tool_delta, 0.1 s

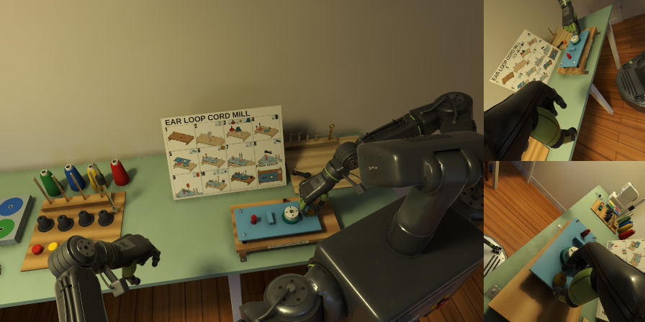R 191 907 670, 1 100 0, -96 0 -29, 18, tips 14 23 124, 15 70 126, 7 43 72, -9 39 65, -21 38 58. L -253 774 403, 1 100 0, -61 0 -79, 25, tips 15 -19 125, 15 -74 125, 7 -44 74, -10 -41 66, -21 -39 60. Base. Camera 1770, -2 71 70, 100 3 0

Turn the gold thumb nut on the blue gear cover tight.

R500500496500500469499t500500500i500500500m500500501r499501501l500501501 L500500500500500500499t500500500i500500500m500500500r500500499l499500500 B500500500
